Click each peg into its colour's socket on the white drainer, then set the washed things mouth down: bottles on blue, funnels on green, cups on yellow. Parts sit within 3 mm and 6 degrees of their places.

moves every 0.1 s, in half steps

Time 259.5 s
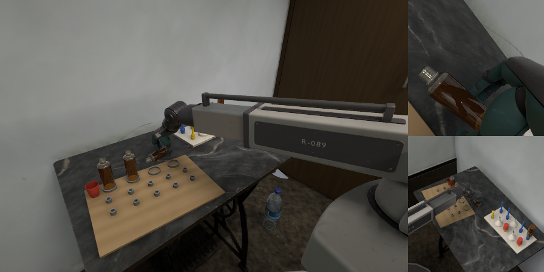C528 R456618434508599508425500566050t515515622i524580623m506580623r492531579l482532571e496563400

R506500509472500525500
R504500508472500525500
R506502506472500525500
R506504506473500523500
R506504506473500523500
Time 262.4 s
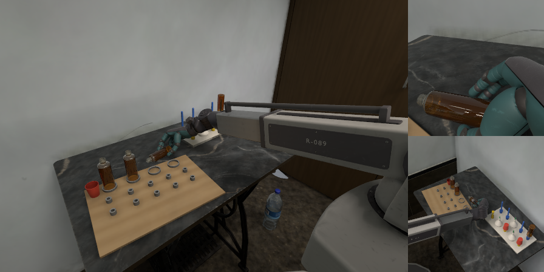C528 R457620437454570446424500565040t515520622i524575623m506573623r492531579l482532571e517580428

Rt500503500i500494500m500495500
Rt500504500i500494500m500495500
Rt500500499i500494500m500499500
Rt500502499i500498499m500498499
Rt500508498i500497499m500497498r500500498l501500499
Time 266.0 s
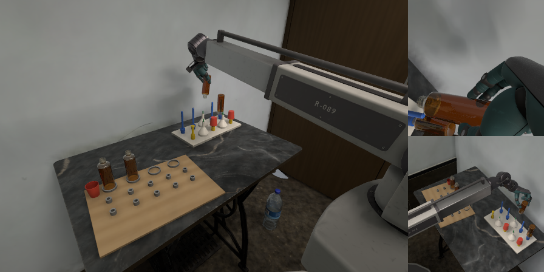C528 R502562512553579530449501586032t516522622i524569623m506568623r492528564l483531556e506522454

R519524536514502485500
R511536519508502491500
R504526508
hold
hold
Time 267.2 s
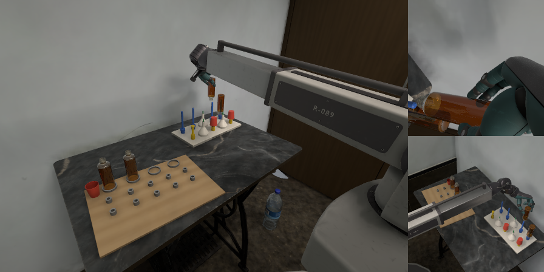C528 R508567516559573535450499587032t516522622i524569623m506568623r492528564l483531556e508530454

R511502495
R503506499
R500514500
R500522500
R502534501
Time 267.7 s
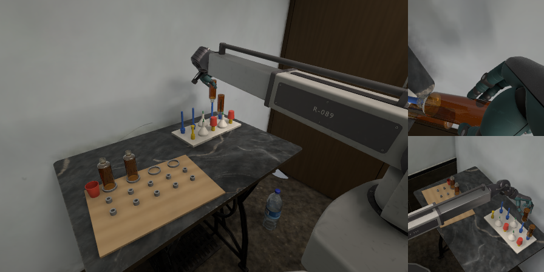C528 R509570515559573535450499587032t516522622i524569623m506568623r492528564l483531556e509533454

R501546503
R502558501
R502562501t500511498r499501499
R502556501
R500544500
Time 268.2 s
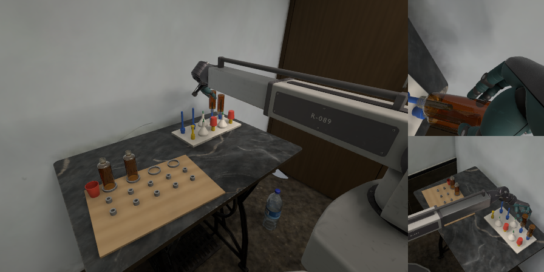C528 R509585515560573535450499587032t515522622i524569623m506568623r492528564l483531556e509545454

R500536500
R502528501
R502516501
hold
hold
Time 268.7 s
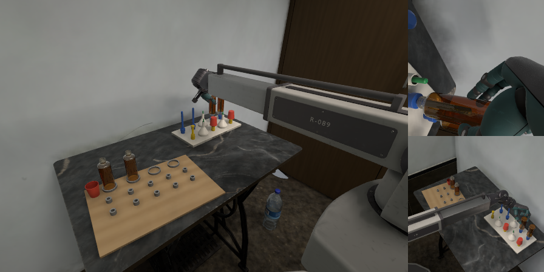C528 R509591515559573535450499587032t515522622i524569623m506568623r492528564l483531556e509551454

hold
R500500500
R498502499
R498506499
R500508500t501509498i499495499m500496499
Rt500503500i500498500m500499500
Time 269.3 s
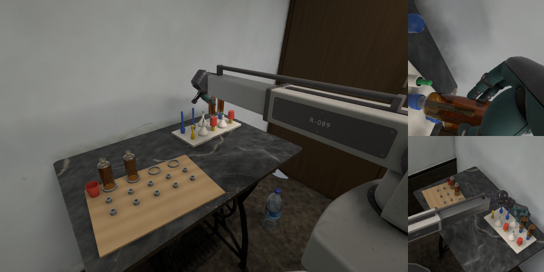C528 R509592515559573535450499587032t515521622i524569623m506568623r492528564l483531556e509552453

Rt500499500i500501500m500501500r500500501
Rr500500501
Rt500499500i500501500m500501500r500500499
Ri500501500m500501500r500500499
Rt500497500i500503500m500503500
Rt500494500i500508500m500508500r500500503l500500503
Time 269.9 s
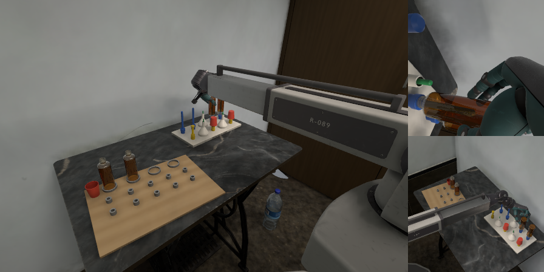C528 R509592515559573535450499587037t515519622i524571623m506571623r492528565l483531556e509552453

Rt500494500i500509500m500510500l500500508
Rt500497500r500502509l500500506
Rl500501509
Rr500501505
Ri500501500r499501505l500502506
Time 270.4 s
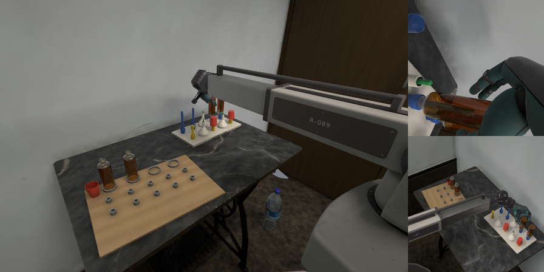C528 R509592515559573535450499587051t515514622i524580623m506580623r492530575l482531567e509552453

Rr499501503l500501502
Rl500501502
Rl500501502
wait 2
R500500500
Rt500502500i500498500m500498500
R501500498t500505500i500495500m500495500
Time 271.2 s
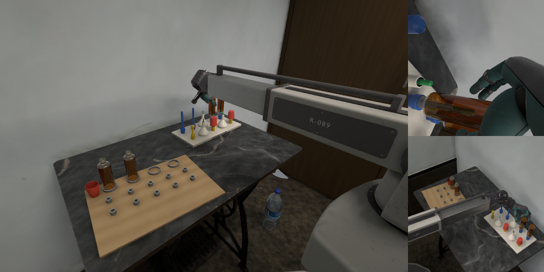C528 R509592515559573535450499587051t515514622i524580623m506580623r491531578l482532570e509552453

Rm500495500
R500498500i500495500m500495500
Ri500495500m500495500
Rt500501500i500494500m500495500
Rt500502500i500494500m500495500
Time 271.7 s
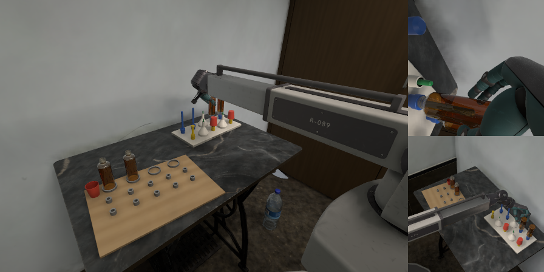C528 R509592514559573535450499587038t515519622i524572623m506572623r491531578l482532570e509552453

Rt500505500i500494500m500495500
Ri500494500m500495500
Rt500502500i500498500m500499500
Rt501507498i499497499m500498499r500500498l501500500
Rt501512497i499495499m500496498r500499496l501499496
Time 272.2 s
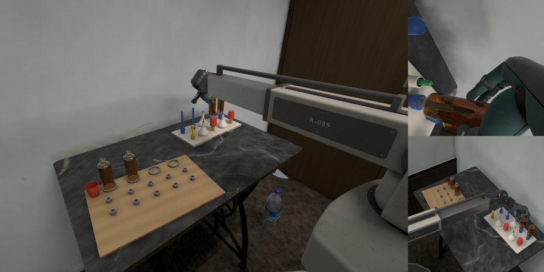C528 R509592514559573535450499587034t515520622i524568623m506569623r491531578l482532570e509552453

Rt501513497i499494499m500494498
R502498501t501513497i499492499m500493498r500499496l502499496
Rr500499496l502500496
R502498501r500499496l501500496
Rr500499496l501499496
Rr500499496l500499496
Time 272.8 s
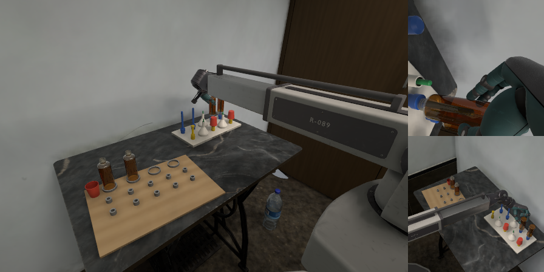C528 R509592514559573535450499587032t515521622i524568623m506568623r491529571l484531561e509551453

Rr500499496l500500496
Rr500499496
R502498504499500502500r500500496
R503498507r500500496l501500499
R503502507
R502506504t501510498i499494499m500495498
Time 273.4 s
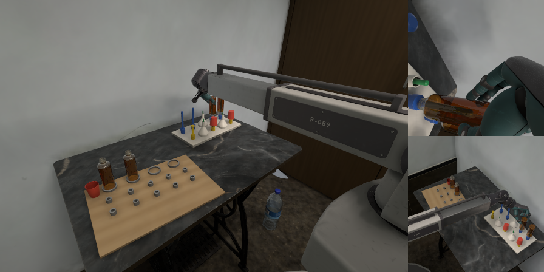C528 R509592515559573534450499587032t515521622i524567623m506568623r492528566l484531557e509551454

R502504501t500503500i500498500m500498500r500501500l500500501
Rt500499500i500501500m500501500r500500501
hold
Rt500499500i500501500m500501500
Ri500501500m500501500
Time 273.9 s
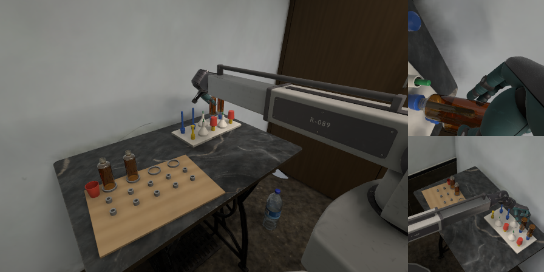C528 R509592515559573534450499587036t514519622i524569624m507570623r492528567l483531557e509552454

Rt501497500i500503500m500503500
Rt501494500i500507500m500508500r500500503l500500502
Rt500492500i500512499m500510500r500500504l499500505
Rt500495500i500509499r500500505l500499507
Rt500499500r500502507l500501509
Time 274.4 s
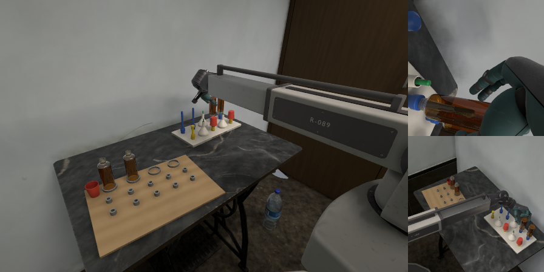C528 R509592515559573534450499587054t515512622i524581623m507580623r492528572l483530563e509552454

Rt500502500i500501500r500501504l500500505
Rr500501502
Rr500501502l500501503
Rt500501500
hold
Rr499501501l500501502
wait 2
R500488500l500500501
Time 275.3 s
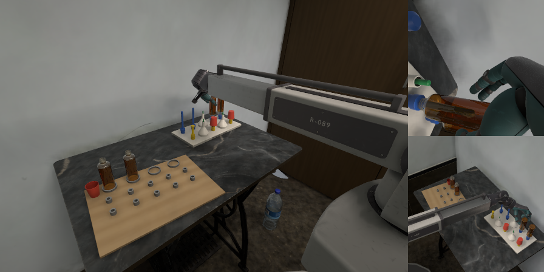C528 R509592515559573534450499587052t515514622i524581623m507581623r491532579l482532570e509552454

R497472498
R496444495499500502500
R493424488497498505500
R479440460488496514500
R461472431481494521500
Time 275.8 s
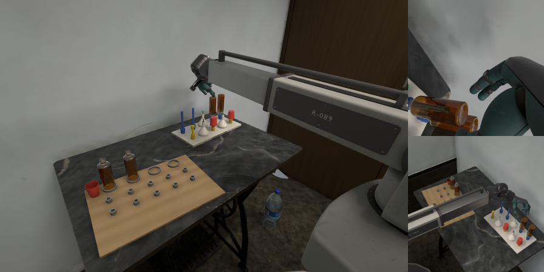C528 R506579511555577532449500586052t515514622i524581623m507581623r491532579l482532570e509538451

R454494417476492525500
R452504416475492527500
R451508415474492526500
R450508417474492526500
R451508415474492528500
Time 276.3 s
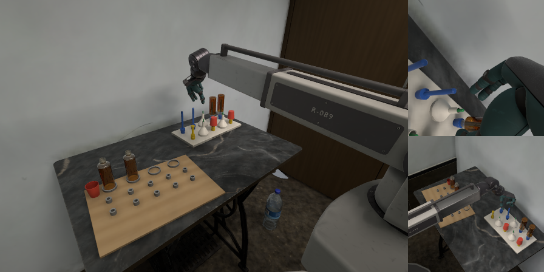C528 R490580485530594515441506581052t515514622i524581623m507581623r491532579l482532570e509532438

R451508415474492528500
R451510415472492527500
R451512415472492527500
R451510418475492527500
R451510418475492527500
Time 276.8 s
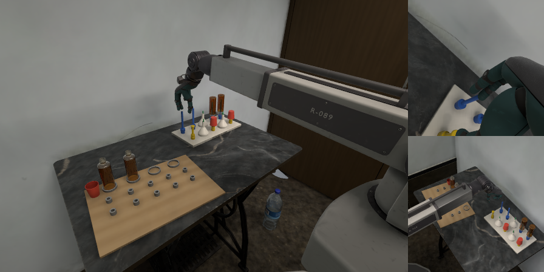C528 R476582461506600495433508574052t515514622i524581623m507581623r491532579l482532570e510531427

R451512415472492527500
R452512416472492527500
R451512418474492528500
R450512417474492528500
R450512417474490526500
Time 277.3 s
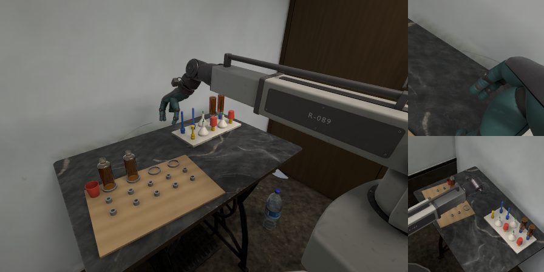C528 R461585437483594472426507567052t515514622i524581623m507581623r491532579l482532570e510537418

R451512418474490526500
R450512417474492528500
R451514418474492528500
R452514420475492527500
R456512425476494525500
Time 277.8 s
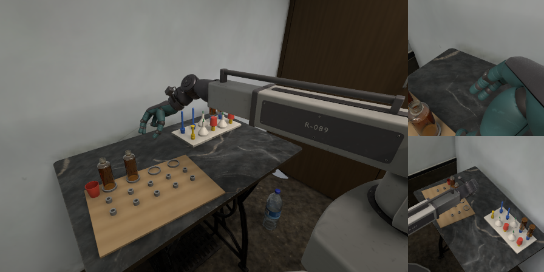C528 R447587414465579450420502560052t515514622i524581623m507581623r491532579l482532570e507547408

R462510437480494520500
R471510452483496515500
R485506476
hold
R502500501499500502500
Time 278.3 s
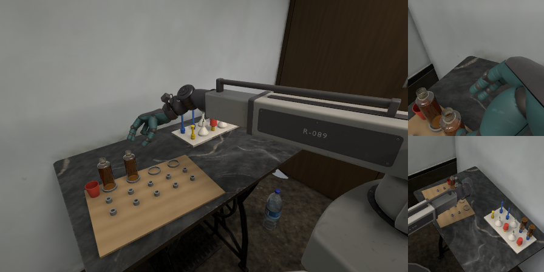C528 R442588405460571442418500558052t515514622i524581623m507581623r491532579l482532570e505553403

hold
R501500503
hold
hold
R494532491
R485566478
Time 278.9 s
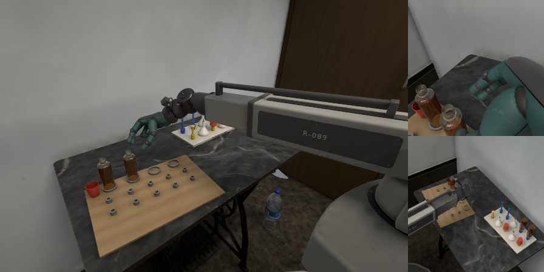C528 R440593404459571442418500558052t515514622i524581623m507581623r491532579l482532570e504556403

R483580472
R484578473t500501500m500497500
R487566477t500503500i500497500
R488552482t500504499i499499500m500497499r500499498
R490538486t500500499i500501500r500500499
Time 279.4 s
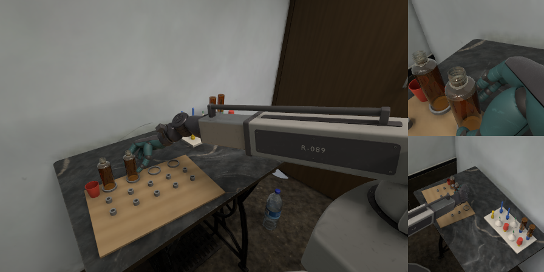C528 R436611397459571442418500558047t515517622i524579623m507578623r491531579l482532570e500572397

R492526490t500501500i500498500
R498514496t500501500i500498500m500498500r500500499
R500504500t500506500i500496500m500496500r501499496l501500498
Rt500499500i500500499m500501501r500500499l500501501
Rt500501500i500497499m500498500
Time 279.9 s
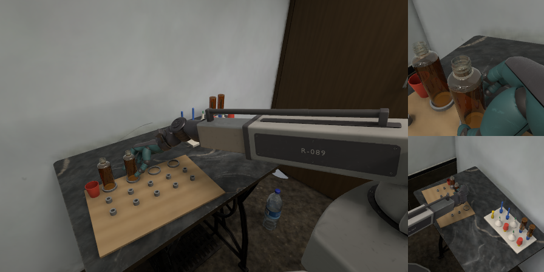C528 R435614396459571442418500558043t515519622i524577623m507576623r491531578l482532569e499575396

Rt500503500i500495500m500495500
Rt500504500m500495500l500500501
Rt500504500m500495500
Rt500504500i500496500m500495500
Rt500499500i500495500m499500500
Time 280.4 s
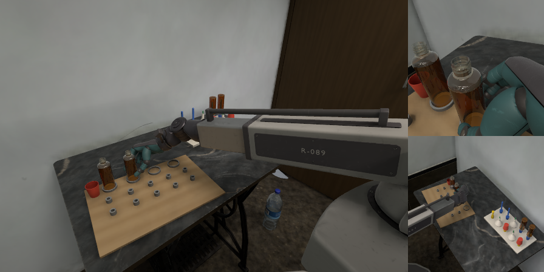C528 R435614396459571442418500558034t515522622i524571623m507570623r491532578l482532570e499575396

Ri500495500m500501500
Rt500502500i500499500m500498500
Rt500509499i500499500m500495499r500499498l501500499
Rt501514497i499497499m500493498r500499496l501499496
Ri499495499l502499496
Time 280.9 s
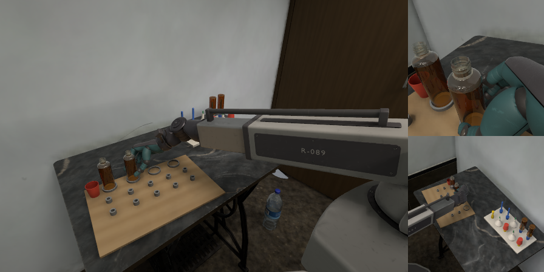C528 R435614396459571442418500558032t515523622i524569623m506570623r491531576l482532568e499575396

Rt501513497i499493499m500492498r500499496l502499496
Rr500499496l502500496
Rr500499496l501499496
Ri499494499r500499496l501499496
R502486501r500499496l500499496
R502464504501500498500r500499496
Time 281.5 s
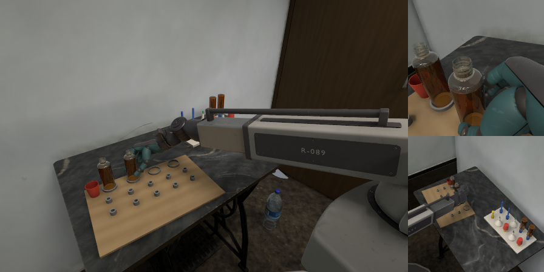C528 R435613396459571442418500558031t515523622i523568623m507569623r491529571l484530560e499574396

R506456509507500493500i500495499r500499496
R510464518516500487500r500500496l500501499
R512478525525502480500r500500496l501501499
R515490529529502478500
R515498529530502477500r500500496l500501499
